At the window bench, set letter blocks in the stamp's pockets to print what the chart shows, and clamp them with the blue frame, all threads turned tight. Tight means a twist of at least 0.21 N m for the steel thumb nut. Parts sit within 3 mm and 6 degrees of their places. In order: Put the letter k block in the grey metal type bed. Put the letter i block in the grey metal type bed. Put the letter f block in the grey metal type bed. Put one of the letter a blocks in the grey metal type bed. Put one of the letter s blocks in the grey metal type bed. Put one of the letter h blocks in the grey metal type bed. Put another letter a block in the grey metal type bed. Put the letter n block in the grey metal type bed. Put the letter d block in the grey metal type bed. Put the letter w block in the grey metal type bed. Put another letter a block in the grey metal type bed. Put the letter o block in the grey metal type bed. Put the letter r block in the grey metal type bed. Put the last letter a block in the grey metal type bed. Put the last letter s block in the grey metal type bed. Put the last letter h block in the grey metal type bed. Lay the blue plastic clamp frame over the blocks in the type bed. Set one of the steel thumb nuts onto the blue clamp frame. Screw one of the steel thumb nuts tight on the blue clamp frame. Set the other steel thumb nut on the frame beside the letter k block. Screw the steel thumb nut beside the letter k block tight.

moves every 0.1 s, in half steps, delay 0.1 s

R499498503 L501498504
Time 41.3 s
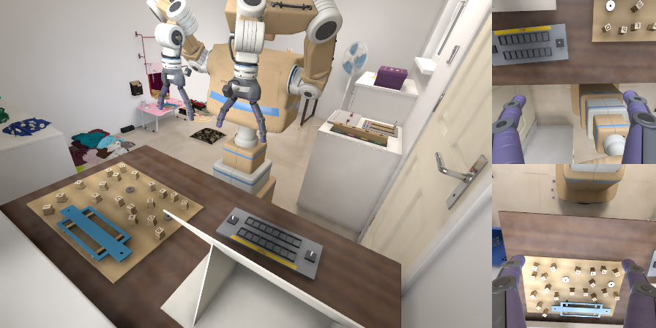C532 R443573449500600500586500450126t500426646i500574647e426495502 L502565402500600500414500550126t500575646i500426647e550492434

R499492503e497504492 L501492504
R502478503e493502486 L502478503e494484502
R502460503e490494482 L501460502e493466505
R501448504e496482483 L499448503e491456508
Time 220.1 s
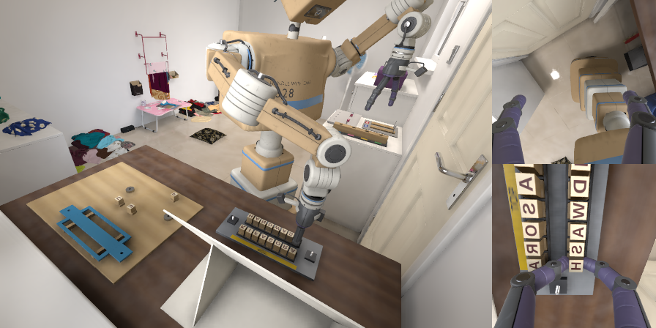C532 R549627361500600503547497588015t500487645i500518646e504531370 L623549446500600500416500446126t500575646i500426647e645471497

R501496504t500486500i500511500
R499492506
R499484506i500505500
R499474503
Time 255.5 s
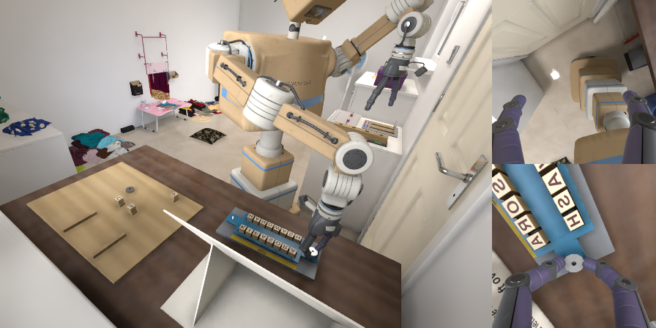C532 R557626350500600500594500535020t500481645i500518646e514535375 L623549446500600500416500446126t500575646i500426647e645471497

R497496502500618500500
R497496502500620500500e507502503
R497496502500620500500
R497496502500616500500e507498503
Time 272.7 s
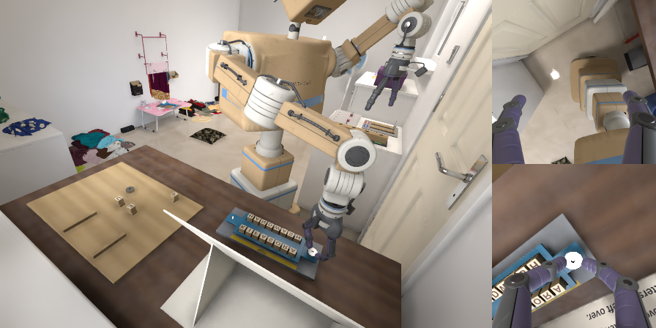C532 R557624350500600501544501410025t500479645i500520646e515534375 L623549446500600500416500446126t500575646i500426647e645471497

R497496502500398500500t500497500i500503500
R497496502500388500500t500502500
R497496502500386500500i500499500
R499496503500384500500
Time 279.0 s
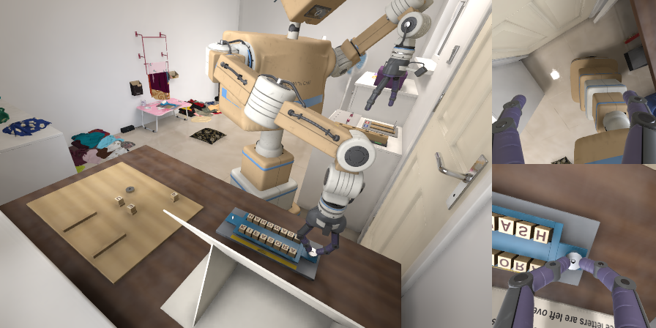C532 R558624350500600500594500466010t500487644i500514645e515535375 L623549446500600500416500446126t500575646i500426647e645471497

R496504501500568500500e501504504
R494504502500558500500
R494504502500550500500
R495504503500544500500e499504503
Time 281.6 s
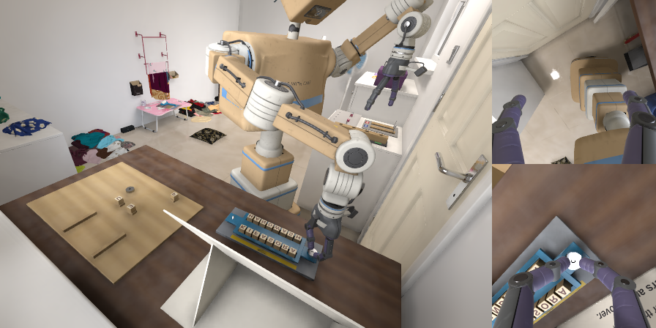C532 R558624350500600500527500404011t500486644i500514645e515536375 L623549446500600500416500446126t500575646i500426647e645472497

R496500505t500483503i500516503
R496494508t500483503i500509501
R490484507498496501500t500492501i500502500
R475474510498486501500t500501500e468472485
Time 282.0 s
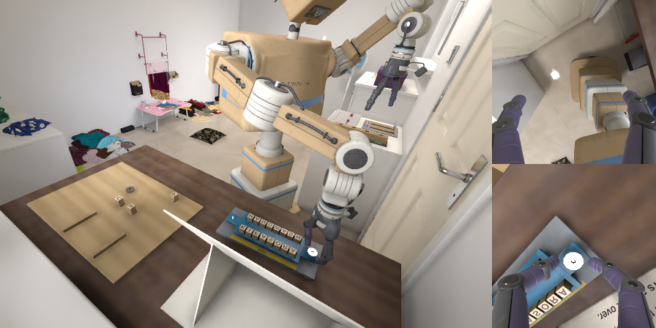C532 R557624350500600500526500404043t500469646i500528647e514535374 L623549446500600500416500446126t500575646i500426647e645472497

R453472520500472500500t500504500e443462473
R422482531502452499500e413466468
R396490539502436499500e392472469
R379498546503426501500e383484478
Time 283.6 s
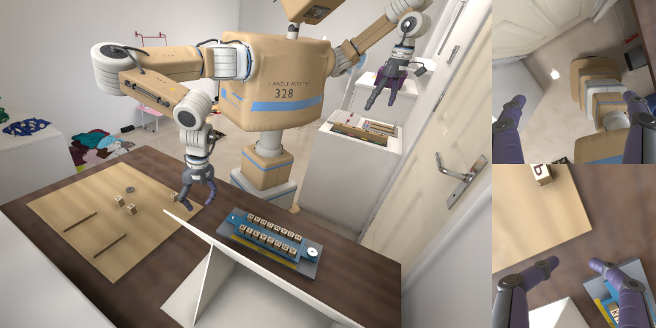C532 R469620384501600501577499564039t500472646i500528647e420531404 L622549446500600500416500446126t500575646i500426647e645472497

R374498549499418503500e441466634 Le498500494
R372494546498418504500e460456629
R375496547498418501500e475466626
R374498549498416501500e488476617
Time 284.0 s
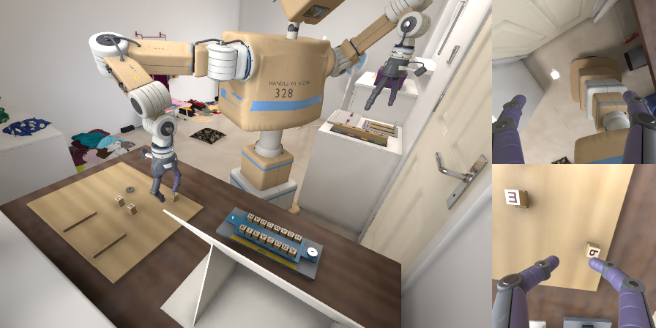C532 R446620393501600500536499593039t500472646i500528647e411526425 L622549446500600500416500446126t500575646i500426647e645472497

R376498548498418501500e498480600
R389500544498426501500e503482573
R408504536498436501500e504484545
R434508528499454503500e502492525
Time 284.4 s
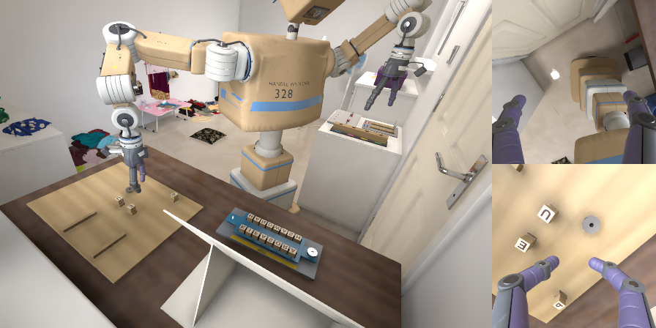C532 R421620403501600500480500598039t500472646i500528647e410521446 L622549446500600500416500446126t500575646i500426647e645472497

R457510519499472503500
R482506510498486501500
hold
hold
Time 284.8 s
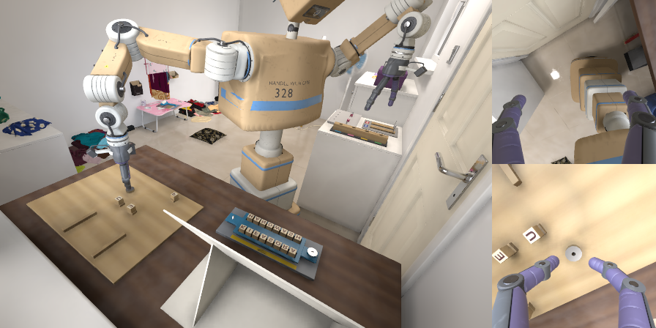C532 R411622407500600500458500591039t500472646i500528647e411520450 L622549446500600500416500446126t500575646i500426647e645472497

hold
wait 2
R501498502
R504498502
hold
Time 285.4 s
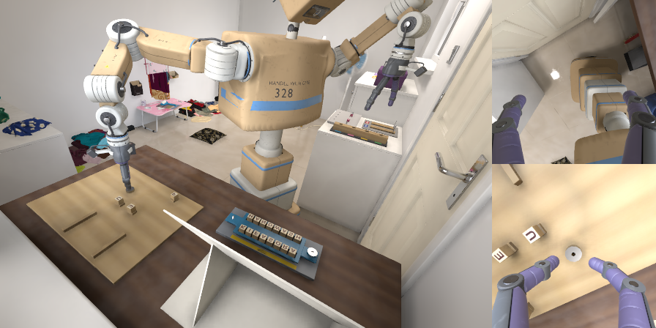C532 R411623407500600500458500591039t500472646i500528647e411520450 L622549446500600500416500446126t500575646i500426647e645472497

hold
hold
R501510502500506500500
R501522502500508500500
R500528500500506500500
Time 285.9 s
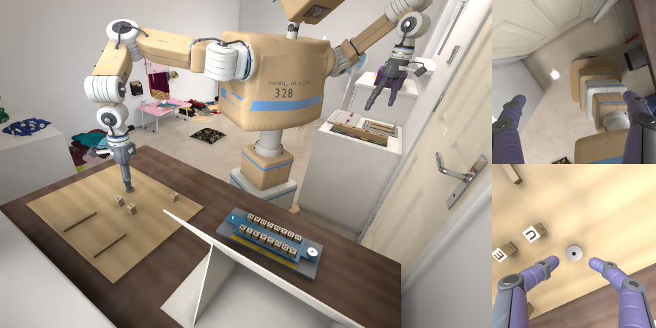C532 R411623407500600500459500591039t500472646i500528647e411521450 L622549446500600500416500446126t500575646i500426647e645472497

R499528503
R499520503
R501510504
R501502502
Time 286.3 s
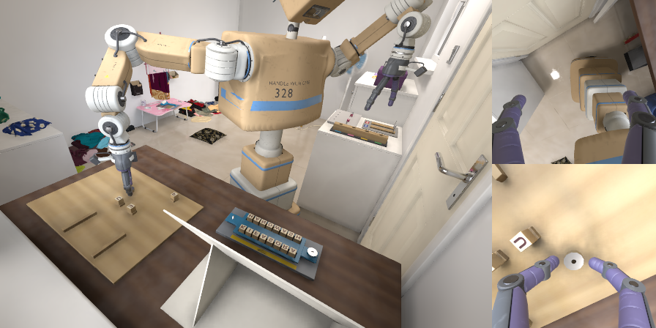C532 R411630407500600500461500592039t500472646i500528647e410524448 L622549446500600500416500446126t500575646i500426647e645472497

hold
hold
Rt500505500i500495500
hold
R501500502500500500500t500505500
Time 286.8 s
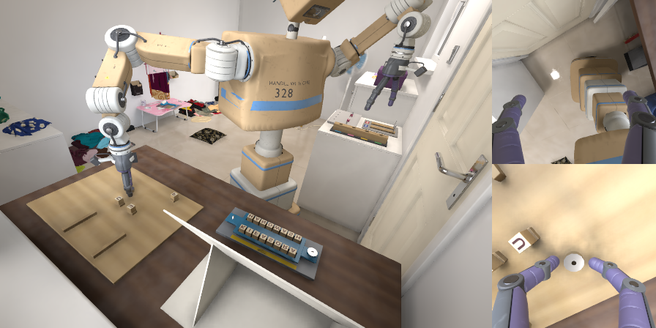C532 R411630407500600500461500592038t500473646i500527646e410524448 L622549446500600500416500446126t500575646i500426647e645472497

Rt500505500i500495500
Rt500505500i500495500
Rt500505500i500495500
Rt500506500i500495500
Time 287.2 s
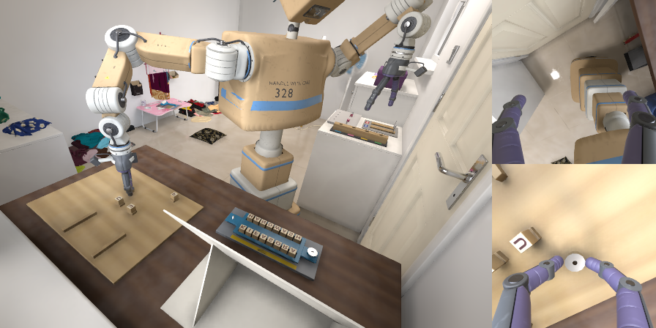C532 R411630406500600500461500592027t500478646i500522647e410525448 L622549446500600500416500446126t500575646i500426647e645472497

Rt500506500i500495500
Rt500507497i500492497
Rt500519492i500474489
Rt500529485i500461477
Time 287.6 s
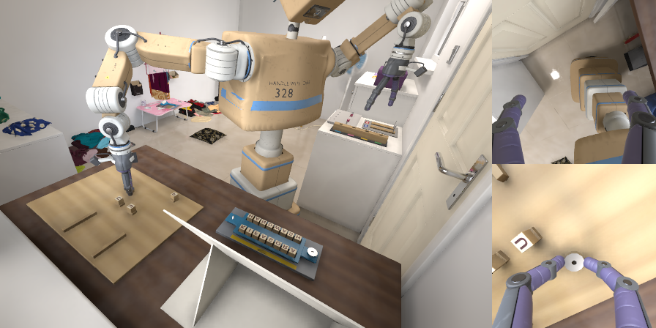C532 R411630406500600500461500592022t500481646i500519646e410525448 L622549446500600500416500446126t500575646i500426647e645472497

Rt500531483i500457473
R501496504t500531483
R501486504
R501472502t500530484
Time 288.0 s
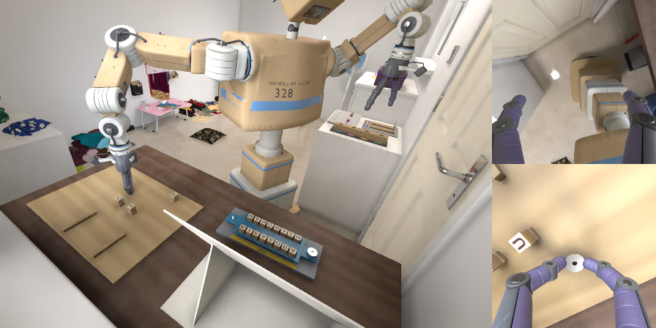C532 R411629407500600500461500592020t500482645i500519646e410524448 L622549446500600500416500446126t500575646i500426647e645472497

R509456499500494500500
R520446494500484500500e502474503
R545456484500466500500e501482487
R570476474500446500500e498494465
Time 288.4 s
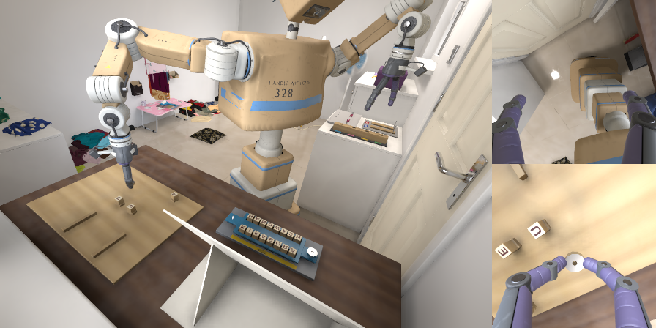C532 R416621405500600500451500587020t500482645i500519646e411519448 L622549446500600500416500446126t500575646i500426647e645472497

R596490464500424500500e498502436
R617496455502410499500e499508409
R625498456502404499500e506520392
R632496456499400498500
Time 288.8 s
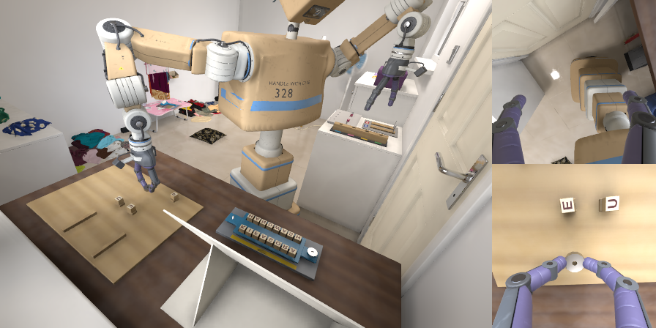C532 R438620396499600501410499543020t500482645i500519646e411521431 L622549446500600500416500446126t500575646i500426647e645472497

R631496462499400498500
R629498465502402499500
R629498465502402499500
R631498469499402498500
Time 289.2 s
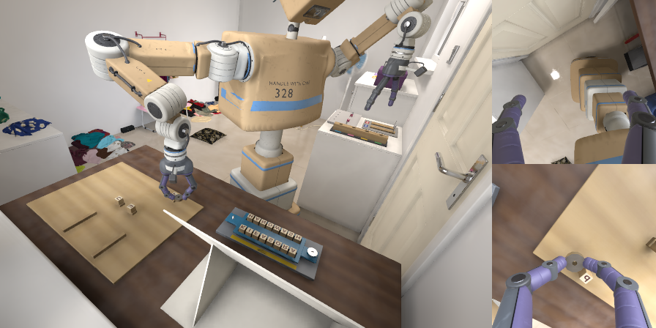C532 R461620388500600501402500482020t500482645i500519646e417525410 L622549446500600500416500446126t500575646i500426647e645472497

R631496472499402498500
R633496475499402498500e618524388
R622498480499412498500e621506408
R604500482499424498500e611486429
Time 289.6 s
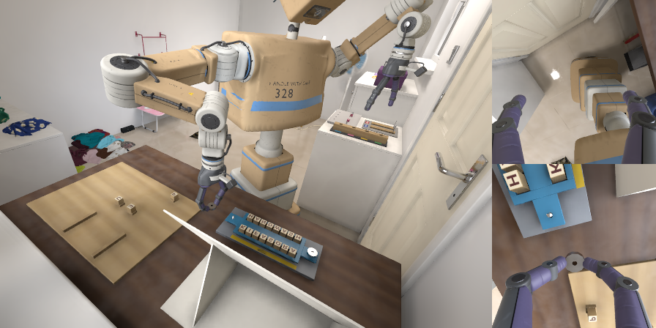C532 R491620381500600500442500418020t500482645i500519646e443532380 L622549446500600500416500446126t500575646i500426647e645472497

R573504489500446500500e582480454
R546506493500466500500e559484472
R522504500499484498500
hold
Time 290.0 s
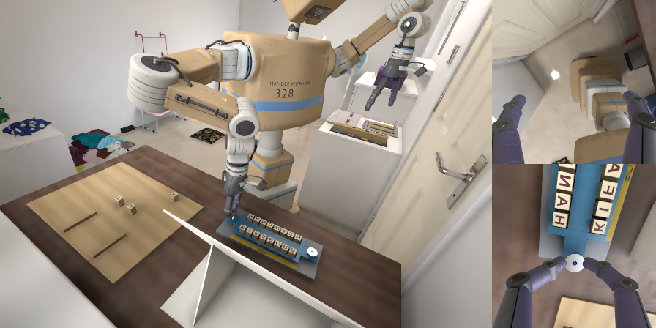C532 R502622379500600500468500405020t500482645i500519646e455530373 L622549446500600500416500446126t500575646i500426647e645472497

hold
hold
hold
R501496502
R501500502
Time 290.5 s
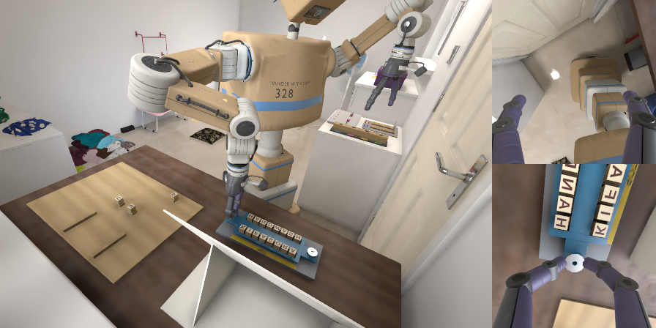C532 R502622379500600500467500405020t500482645i500519646e455530373 L622549446500600500416500446126t500575646i500426647e645472497

R499504503497500499500
R498506504
R499504503
R501504502499500498500
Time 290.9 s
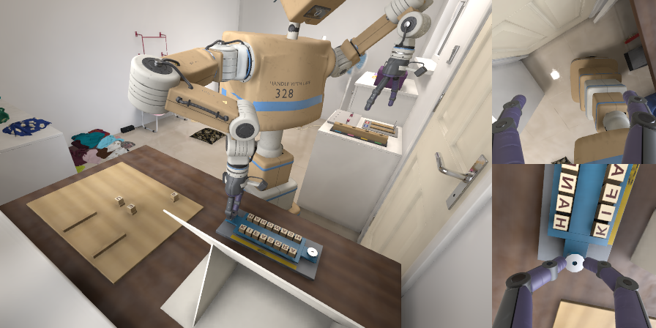C532 R502623379501600499467499405020t500482645i500519646e455530373 L622549446500600500416500446126t500575646i500426647e645472497

R501502502
R499502503
R499502503
hold
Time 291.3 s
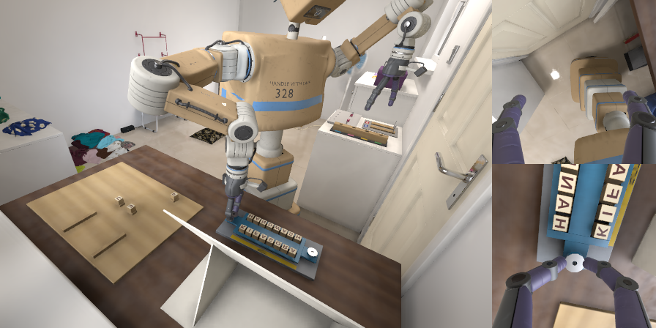C532 R502624379501600499468499405020t500482645i500519646e455531373 L622549446500600500416500446126t500575646i500426647e645472497

hold
hold
R499500503
hold
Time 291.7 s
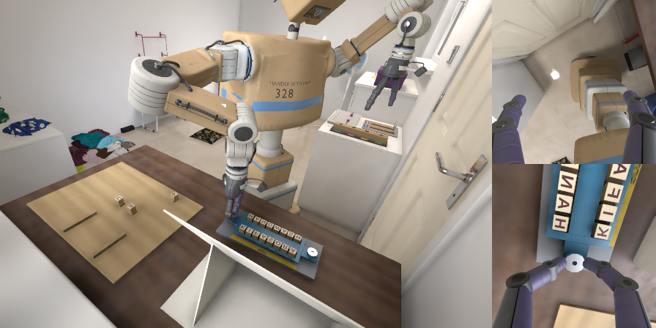C532 R502625379501600499468499405020t500482645i500519646e455531373 L622549446500600500416500446126t500575646i500426647e645472497

R501502502
R501500502500504500500
R501498502500524500500
R501498502500548500500
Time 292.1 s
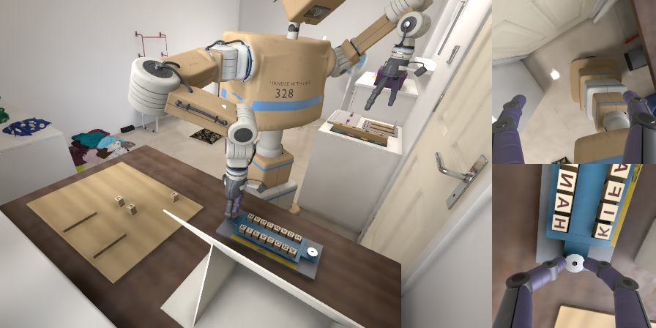C532 R502625379501600499461499408020t500482645i500519646e455532373 L622549446500600500416500446126t500575646i500426647e645472497

R501498502500580500500
R501498502500604500500
R501500502500618500500
R501498502500622500500e509498496
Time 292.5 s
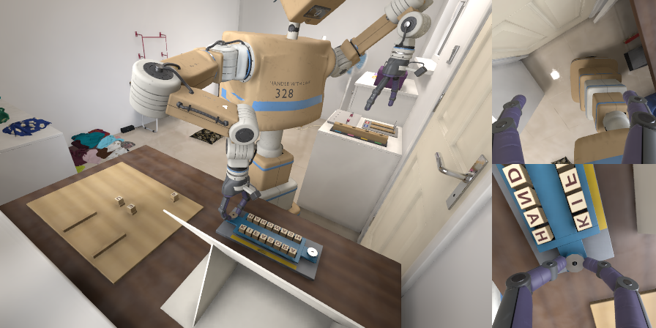C532 R502625379500600498418499443020t500482645i500519646e455533373 L622549446500600500416500446126t500575646i500426647e645472497

R501498502500620500500
R501498502500618500500
R501498502501620502500t500529485i500456473
R500498500501618502500e509494496
